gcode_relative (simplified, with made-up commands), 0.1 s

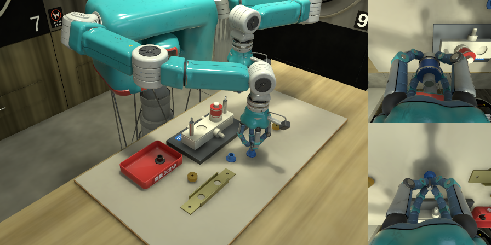R 541 42 836, 0 1 -100, -49 -87 -1, 11, tips 0 -12 123, 13 0 123, 0 13 123, -12 0 123. L 376 111 927, 0 0 -100, 87 -49 0, 35, tips 0 24 124, 25 0 122, 0 -25 124, -24 0 123. Base. Camera 1110 -539 1477, -69 42 -58, 52 85 -1

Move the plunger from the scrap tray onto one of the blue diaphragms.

T1 G91 G1 X0.0 Y-0.2 Z-4.2 A0.0 B0.0 C0.0 S20.2
T1 M100 (thumb) 0.0 -2.8 -0.1
T1 M100 (index) 2.7 0.0 0.0
T1 M100 (middle) 0.0 2.7 -0.1
T1 M100 (ring) -3.2 0.0 -0.1
T2 G91 G1 X0.0 Y0.0 Z0.0 A0.0 B0.0 C0.0 S20.8
